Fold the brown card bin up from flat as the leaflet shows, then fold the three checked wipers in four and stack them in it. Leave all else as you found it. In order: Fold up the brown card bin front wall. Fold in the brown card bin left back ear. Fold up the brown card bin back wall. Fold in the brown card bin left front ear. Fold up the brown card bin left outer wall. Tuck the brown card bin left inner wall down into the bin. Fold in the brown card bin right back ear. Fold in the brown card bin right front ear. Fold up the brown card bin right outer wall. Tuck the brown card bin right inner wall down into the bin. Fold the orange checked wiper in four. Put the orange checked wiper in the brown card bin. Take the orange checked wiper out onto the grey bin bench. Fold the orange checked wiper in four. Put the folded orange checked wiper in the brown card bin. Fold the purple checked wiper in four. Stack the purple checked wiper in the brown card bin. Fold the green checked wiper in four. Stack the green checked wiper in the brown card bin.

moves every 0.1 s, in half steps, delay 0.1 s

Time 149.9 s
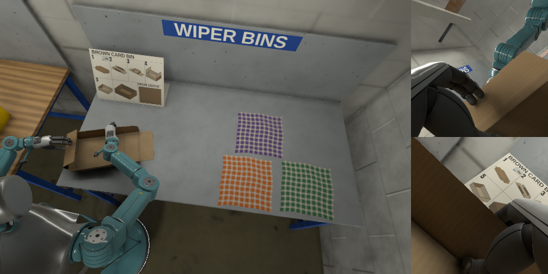C563 R382783399490588547482452586020t516529623i521563626m504566625e447744308 L333766369568572511429569488059t515490624i521414625m505416625e261757298

L524498506495500520500
L519500503497500521500
L513504504497500524500m500500501
L510506504496500526500i500501500m500501501
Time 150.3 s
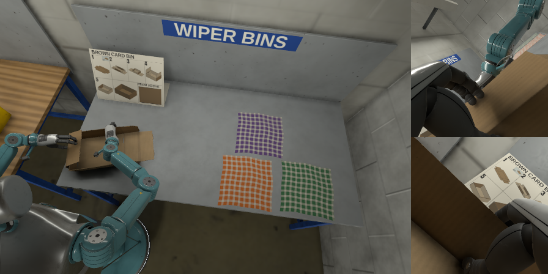C563 R382783399490588547482452586020t516529623i521563626m504566625e447744308 L337766370556582509419557486060t515490624i521416625m504415625e258753304

L510508504494500527500
L507512504494500527500t500499500m500503500
L506512503496502526500t500496500i500503501m500502500
L504512501496502526500t500492499i500505500m500503499
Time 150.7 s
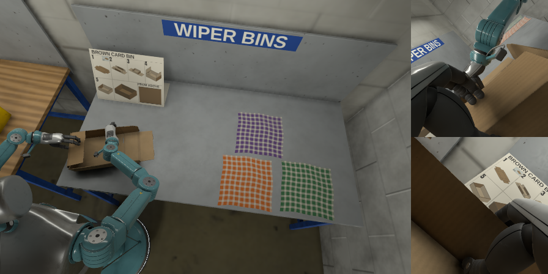C563 R382783399490588547482452586020t516529623i521563626m504566625e447744308 L338768370539592506409539485060t515490624i521416625m504414626e258749311

L504512501494500527500t500486499i500509500m500505499
L503514503494500527500t500487499i500509499m501506499
L503514503496500526500t500491499
L503512503496500526500m500504500
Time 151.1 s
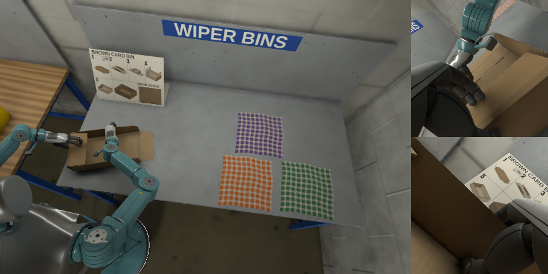C563 R382783399490588547482452586020t516529623i521563626m504566625e447744308 L338770370520598503403520484045t516480624i521421625m504418625e260746317

L501516501496500523500t500497500i500505500
L499520501497500519500t500499500i500504500
L499522501496500513500t500499500i500503500m500502500
Lt500501500m500502501
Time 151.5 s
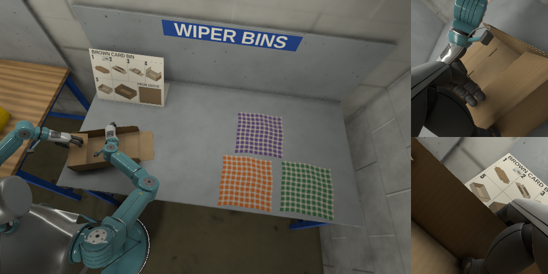C563 R382783399490588547482452586020t516530623i521563626m504566625e446744308 L339769370509600502402509483046t515482624i521421625m504419625e262744321

R503516503 Li500502501m500501501
hold
hold
L493524499499500504500
L490522499500500500500
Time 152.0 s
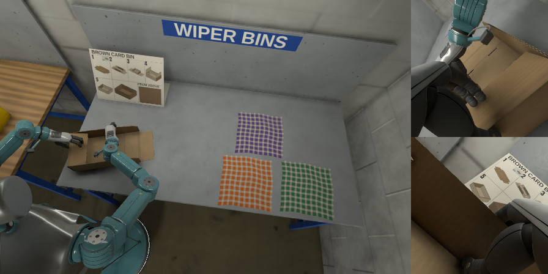C563 R382783399490588547482452586020t516530623i521563626m504566625e447744308 L339769370509600502402509483048t515483624i522421625m504419625e262744321

L486520498498502496500t500502500i499500500
R501514501 L481516497498502493500t500504500i499499500
L481512497501500490500m500504500
L483506498501500487500
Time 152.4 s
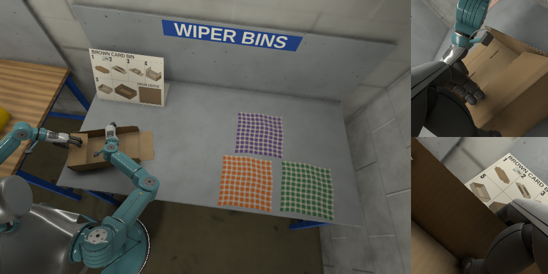C563 R382783399490588547482452586020t516530623i521563626m504566625e447744308 L337770369517598503403518484055t515486624i521418626m504414626e258745316

L484500499502500486500m500508499
L486496501502500483500i500502499m500508499
L489496501502500486500m500507499
L492498500502500489500m500506500
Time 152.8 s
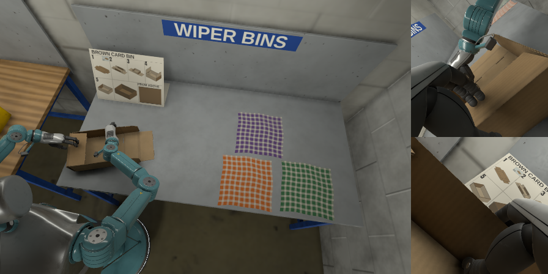C563 R382783399490588547482452586020t516530623i521563626m504566625e447744308 L334769369529596504406529484052t515487624i521420625m504419625e255746311

Li500500501
hold
hold
L500502503
L504502504m500502499
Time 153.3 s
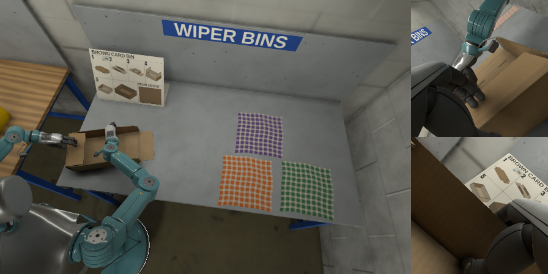C563 R382783399490588547482452586020t516530623i521563626m504566625e447744308 L334769369531595505406531484051t515487624i521420626m504422625e255746310

L509504502t500499500
L510504504500500497500
L513502504i500501500m500499501
L510502504t500499500m500498501
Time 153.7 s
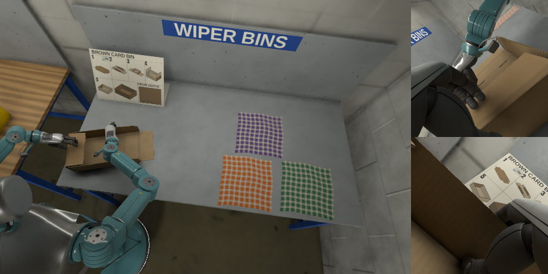C563 R382783399490588547482452586020t516530623i521563626m504566625e447744308 L336769369532595505407532484049t515486624i521420626m504424624e256747311

L510502504
L509504502498500509500t500499500i501501500
L507506504497500519500
L507508504497500521500t500499500
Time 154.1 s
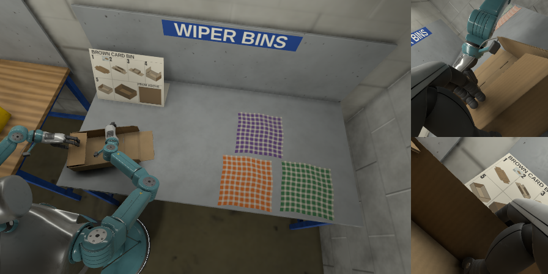C563 R382783399490588547482452586020t516530623i521563626m504566625e447744308 L338769370528596504405528484049t515485624i521421626m504422625e258746314

L506510503497500521500t500498500i500502499m500501500
L504512501497500521500t500496500i500504499
L504512501494500522500t500492499i499506499m500502500
L504514501494500522500t501487498i499509499m500504500
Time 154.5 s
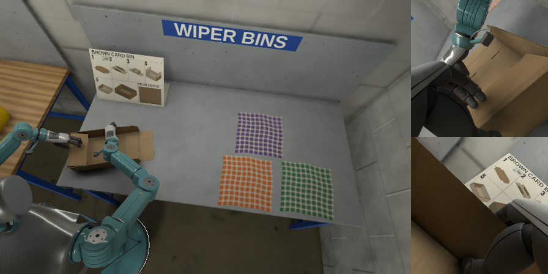C563 R382783399490588547482452586020t516530623i521563626m504566625e447744308 L338771370512599502402513484045t515483624i521424625m504423625e261744320

L503514503497500521500t500494499i500504500m500502500
L500514503498500517500t500504501i500498501m500501501
L500512503496500513500t499506501
L499510501t499506501i500496501
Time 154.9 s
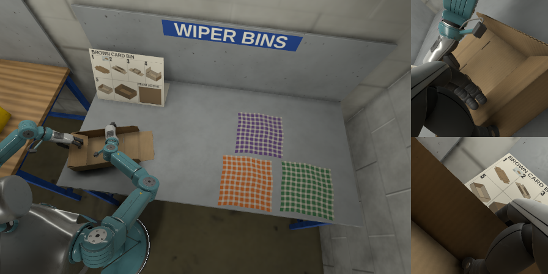C563 R382783399490588547482452586020t516530623i521563626m504566625e447744308 L338773370499600500401499483038t515479624i521426625m504425625e264744324

Lt500502500m500500501
Li500499500
Lt500499500i500501500
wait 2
L497508500500500503500t500499500i500501499m500502500
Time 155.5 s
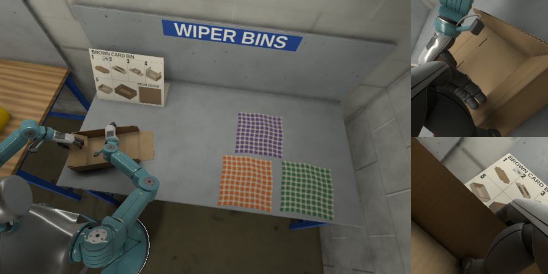C563 R382783399490588547482452586020t516530623i521563626m504566625e447744308 L338773370497600499401497484043t515482624i521424626m504424626e264744324

L499512499499500504500t500497500i500503499m500501500
L498514496497500506500i500504499m500502499
L497516494498500509500t500494499i500506499m500503499
L497516494498500509500
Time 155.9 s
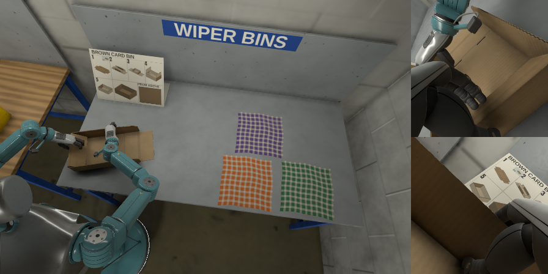C563 R382783399490588547482452586020t516530623i521563626m504566625e447744308 L338775369494600499402494483039t515479624i521427625m504425625e265744324

L497514497496500507500i500504500
L496514499
L496514499
L494514497500502503500
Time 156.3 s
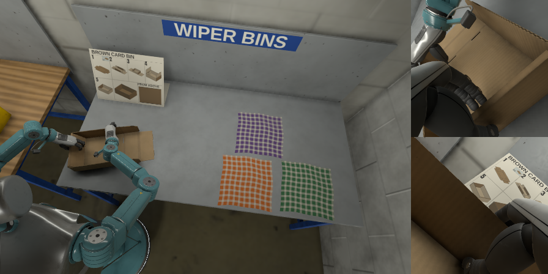C563 R382783399490588547482452586020t516530623i521563626m504566625e447744308 L337777368490599497402490483032t515475623i521429625m504427625e265744324

L494514497
L494514500
L494512500t500497500i500504500m500502500
L494510500
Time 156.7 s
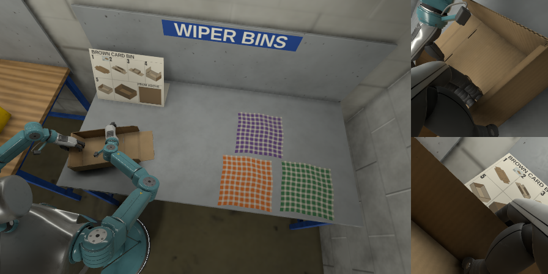C563 R382783399490588547482452586020t516530623i521563626m504566625e447744308 L337779368489599498402489484032t515475623i521429625m504427625e265744324

L494510500499500501500
L493510502t500498500i500504499m500502500
L492512500
hold
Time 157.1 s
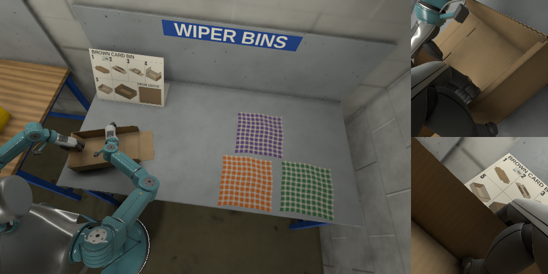C563 R382783399490588547482452586020t516530623i521563626m504566625e447744308 L336779368489599498402489484028t515473623i521430625m504429625e265744323

L492512500
Li500504500
hold
hold
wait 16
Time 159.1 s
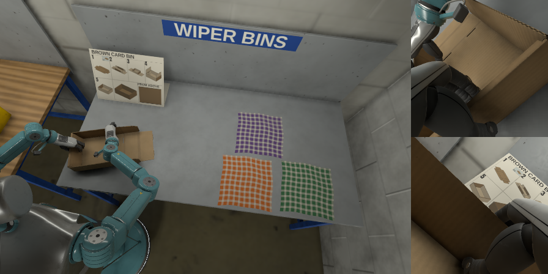C563 R382783399490588547482452586020t516530623i521563626m504566625e447744308 L336780368489599498402489484028t515472623i521430625m504429625e264744323

hold
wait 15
L492508500499500499500
L490506499500500494500
L490504499502500491500
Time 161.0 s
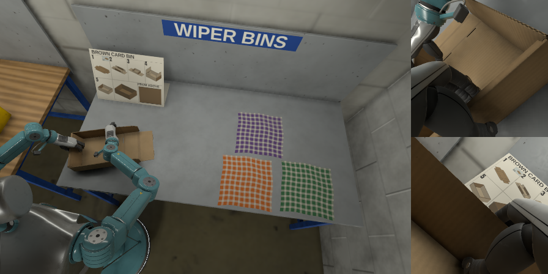C563 R382783399490588547482452586020t516530623i521563626m504566625e447744308 L336780368491600498402491484028t515472623i521429625m504429625e264744322

L492502500502500491500
Lt500499500
R504514501 Lt500498500i500506499
Lt500497499i500507498m500503499
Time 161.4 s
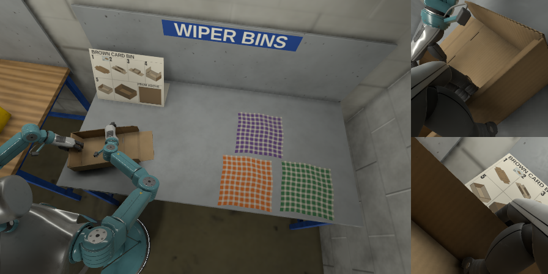C563 R381783399490588547482452586020t516530623i521563626m504566625e447744308 L336779368496600499401496484027t516471623i521429626m504428625e262745321

Lt500497499i500508498
Lt500496499m500504499
Lt500495499i500510498m501505499
Lt500495499
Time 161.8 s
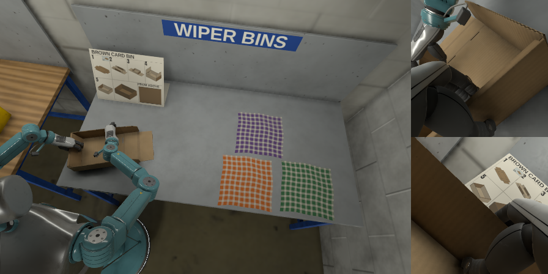C563 R381783399490588547482452586020t517530623i521563626m504566625e447744308 L336780368496600499401496484022t516467622i521430625m504430625e262745321

Lt501495499i500511498m500505499
Lt501494498i500511498m500506499
Lt501493498i499512497
Lt501492498i499513497
Lt501491497m500506498
Lt501490497i500514497
Lt501489496i500514496m500507498
Lt501488496i500515496
L494504500499500499500t501487496
L494504500498500496500t501486495i499516495m501507498
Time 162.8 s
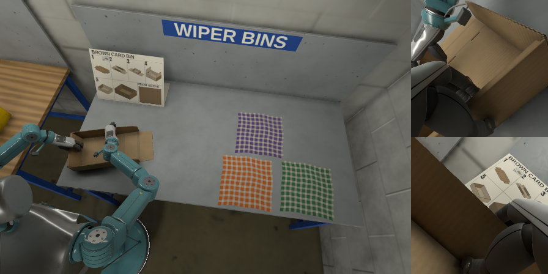C563 R381783399490588547482452586020t517530623i521563626m504566625e447744308 L336780368497600499401496484019t516466623i521432625m504431625e262745321

L494502500500500494500t501485495
L494502500501500493500t502484494i499517494m501508497
L496502499501500493500i500518494
L496502499501500493500t502483493m500509497
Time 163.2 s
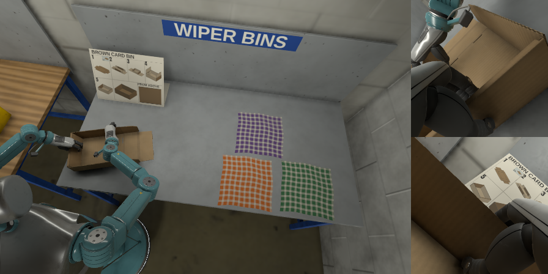C563 R381783399490588547482452586020t517529623i521563626m504566625e447744308 L336780368501600500401501483018t516465622i521432625m504431625e261745319

L497502500501500493500
L497500500501500493500t502482493i499519494
L497500500501500490500t502480492i499521493m500511497
L500500500501500490500
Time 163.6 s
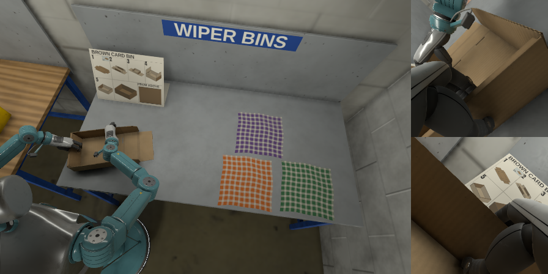C563 R381783399490588547481452586020t517529623i521563626m504566625e447744308 L335780368507600501402507483015t516465622i521435625m504434625e259746317

L500500500502500491500
L500498500502500491500t502479492i499519494m500509497
L500498503501500493500
L502498504500500494500
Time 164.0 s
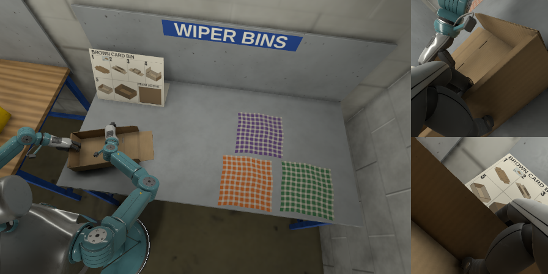C563 R381783399490588547482452586020t516530623i521563626m504566625e447744308 L335780368512599502402512483009t516462621i522439625m504438624e258746315

Lt502479492i499517494m501507498
hold
L501498501t502480492i498516494m501506498
hold
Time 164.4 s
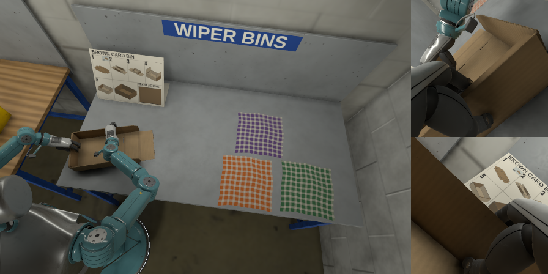C563 R382783399490588547482452586020t516530623i521563626m504566625e447744308 L335780368514599501402514483004t517460622i522442625m505440624e258746314

Lt502480491i498517493m500507497
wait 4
L503500503500500503500
L503500503500500506500
L503500503499500507500
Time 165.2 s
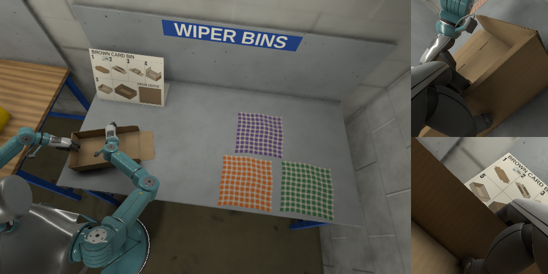C563 R382783399490588547482452586020t516530623i521563626m504566625e447744308 L335780368512599501402512483003t516460622i520442625m504441624e258746315

L503502503499500510500
L503502503498500511500
L503504503496500513500
L503504503498500514500
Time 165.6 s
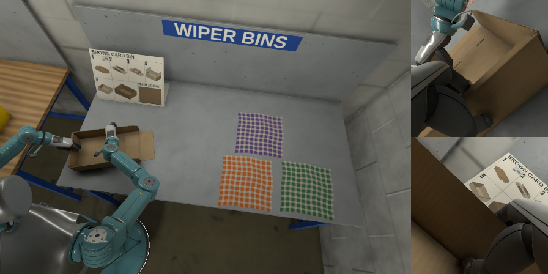C563 R382783399490588547482452586020t516530623i521563626m504566625e447744308 L336780368505600500401505484004t516460622i520442625m504441624e260745318

L503506503498500514500t502479490m500505498
L503508503498500511500
R500514500 L501508501496500513500
L501510501498500514500
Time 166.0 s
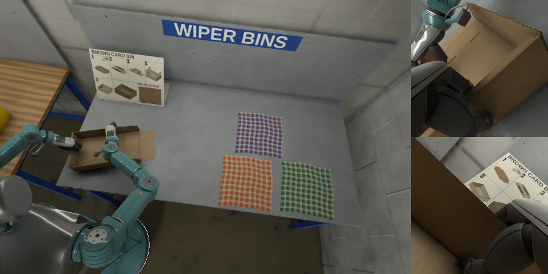C563 R382783399490588547482452586020t516530623i521563626m504566625e447744308 L336780368496600499401496484004t516461622i520442625m504441624e263745321

L501510501496500513500
L501510501498500511500
L501512501498500509500
hold
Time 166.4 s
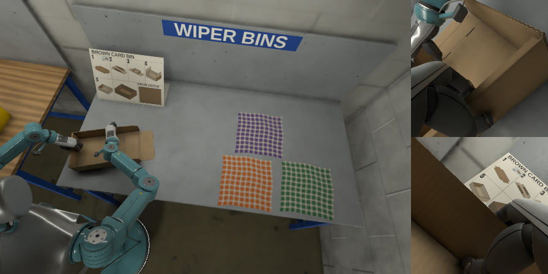C563 R382783399490588547482452586020t516530623i521563626m504566625e447744308 L336780368488599498402488484004t516461622i520443624m504442623e265744324

hold
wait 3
L499514501t502474488i500517493
L497520500
L496524502t502474487
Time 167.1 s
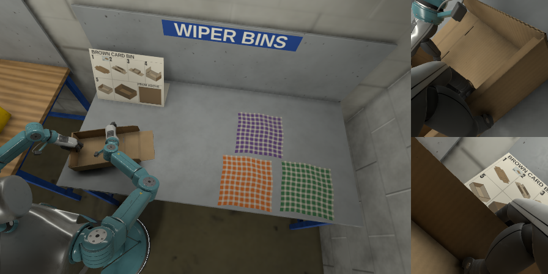C563 R382783399490588547482452586020t516530623i521563626m504566625e447744308 L336780368487599498402487484004t516461622i520443624m504442623e265744324

R500516500 L496526502t503475488i500518492m500507498
hold
L496528499
L496528499
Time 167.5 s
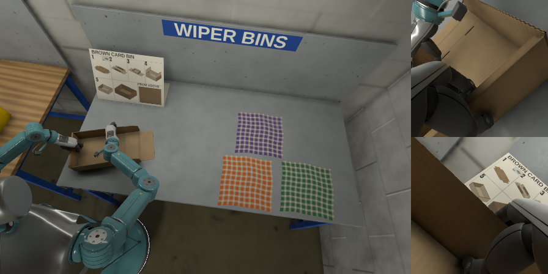C563 R382783399490588547482452586019t516530623i521563626m504566625e447744308 L336780368488599498402488484003t517462622i523444624m504443623e265744324

hold
L494528497
L494530497
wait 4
L494530497
hold
hold
hold
R500514503499500499500t500497501i500499500 Lt502476490i497515494m501505498
R499514504496500499500t501500500i500499500 Lt501478491i497513495m501504499
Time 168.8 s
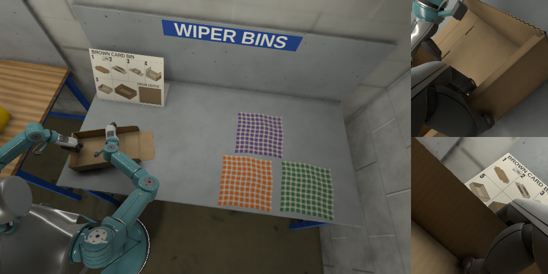C563 R382783399490588547482452586019t516530623i521563626m504566625e447744308 L336781368488599498402488483003t517462622i523444624m504443623e265745324

R499512507494500497500t500499500i500501500m500501500 L494528497497500500500t501480492i497512495m501503499
R496508510494500497500t500499500i500501500 L493526499t501481492m500503499
R496502513493500499500t500498500i500502500 L493524499499500499500t501481493i498511496
R499494513491500498500i500501500 L493522499499500499500t501482493m500502499
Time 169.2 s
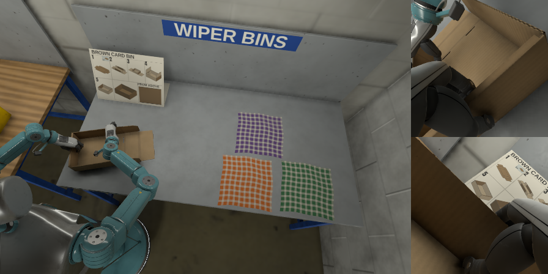C563 R381783399491590543481456588020t515530622i521564626m504567625e446742310 L336781368490599498402489483004t516463623i521444624m504443623e264745323

R499480513490498496500t500493501i500507500m500506500 L493522499499500499500i499510496
R501464514487496496500t500495501m500504500 L493520499499500499500
R502446513483494495500t499490501i500511500m500508500 L494518497499500499500t501483494
R502432510480492495500t500484501i500513500m500511500 L494518497499500499500
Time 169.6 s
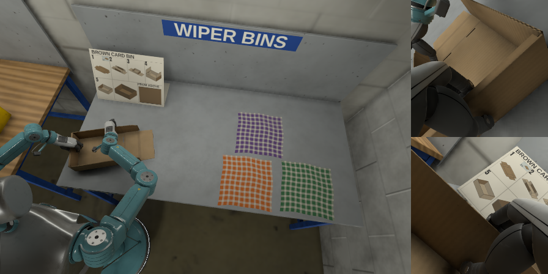C563 R382778401492594535479465591033t516522624i521570626m504571625e446733315 L336781368492600499402492483004t516462622i520444624m504443623e263745322

R504428501480486495500t500483500e514428526 L493516499499500499500
R508434491481482494500t500493500e521432519 L494516500499500499500
R509450487483484495500t500501500 L496516499499500499500
R508466488487488496500t500505500 L496514499
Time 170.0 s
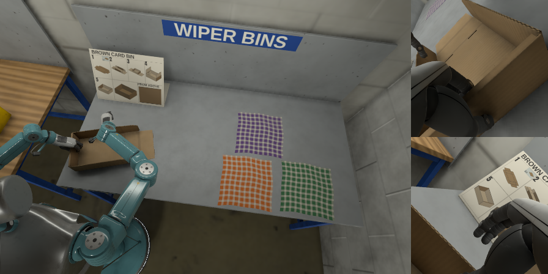C563 R383763400494598521468478592059t515508624i521581626m504581625e449720319 L336781368495600499402495483004t516462623i521443624m504442623e262745321

R505482494493494499500
R501496499497498500500
hold
hold
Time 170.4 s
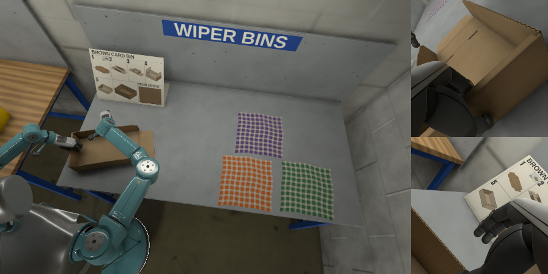C563 R384760398494599516464483592055t515512624i521581626m504582625e450718320 L336781368495600499402495483004t516462623i521443624m504442623e262745321

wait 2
R500504503
hold
R500504503
hold
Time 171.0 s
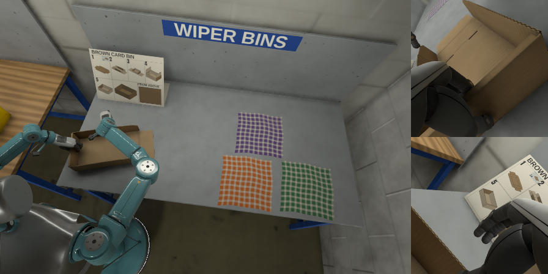C563 R384760399494599516464483592055t515512624i521581626m504582625e450718320 L336781368495600499402495483004t516462623i521443624m504442623e262745321

hold
R511498497499496499500 L496512499
R525494490499494499500 L496510499
R539488484499490499500 L496508499
R547486478496488499500 L496504499
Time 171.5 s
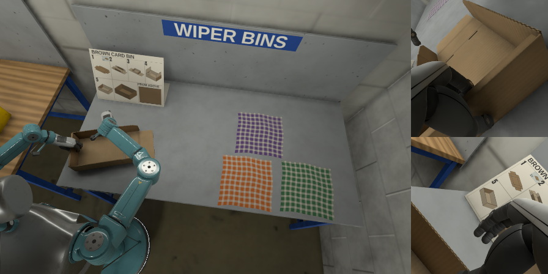C563 R388759397494599515461484591055t515512624i521581626m504582625e455717318 L336780368495600498402495483004t516462623i521443624m504442623e262745321

R554484476494486497500
R554486476494486497500 L499502499
R555488477497486497500e545482474 L500502500500502500500
R554490476497486497500 L504502501500506500500
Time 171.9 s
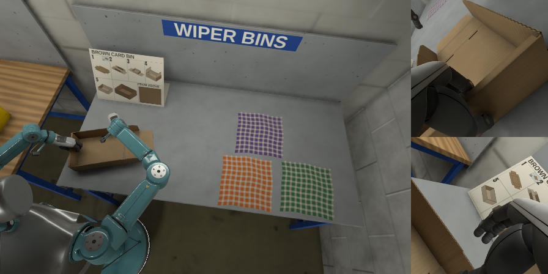C563 R399756392494599511452487587055t515512624i521581626m504582625e466714312 L336780368495600498402495483004t516462623i521443624m504442623e262745321

R555490477496486499500 L511502502500510500500
R554494479494486497500 L520502505500512500500
R556494480494486497500 L527502506501512499500
R556496480496486499500 L532502507501512499500
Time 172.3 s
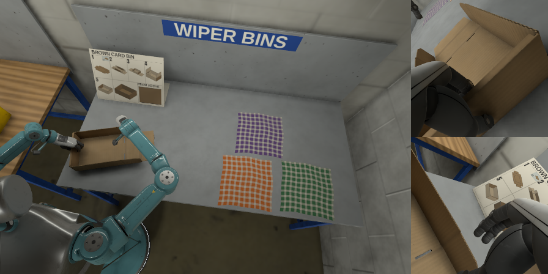C563 R411754387495600508442491581055t515512624i521581626m504582625e473712306 L338780369495600499401495491004t516462623i520443624m504442623e266745324

R556498480497488497500 L534502507500512500500
R556500480497488497500 L534502507499510499500
R556502480497488497500 L532502507500510500500
R556502480499488499500 L529502507500512500500
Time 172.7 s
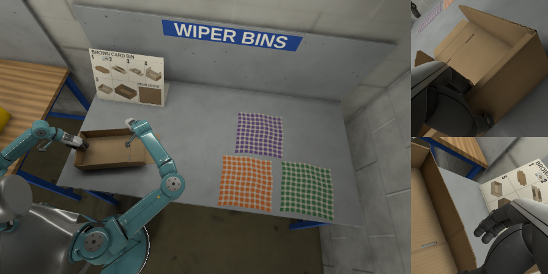C563 R423753382496600506435493575055t515512624i521581626m504582625e479712300 L346780370496600499400496499004t516462623i520443624m504443623e273746328

R557502482499488499500 L530502506501512499500
R558504480499488499500 L529502504501512499500
R557504482499488499500e519494476 L527502506500512500500
R557506482497488497500 L527502506500512500500
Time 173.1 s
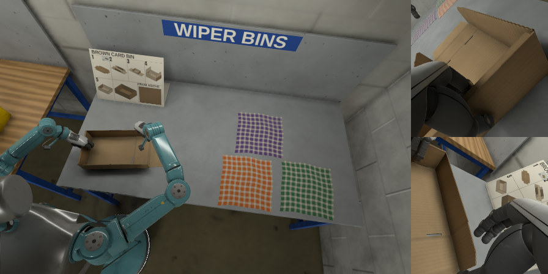C563 R436754378497600505428494569055t515512624i521581626m504582625e484712294 L352780372496600500400496508004t516462623i520443624m504443623e279746331

R557504482497488497500 L527502506500510500500
R556506480499488499500 L529502504500510500500
R556508480499488499500 L529502504500512500500
R557508482499488499500 L530502506500512500500
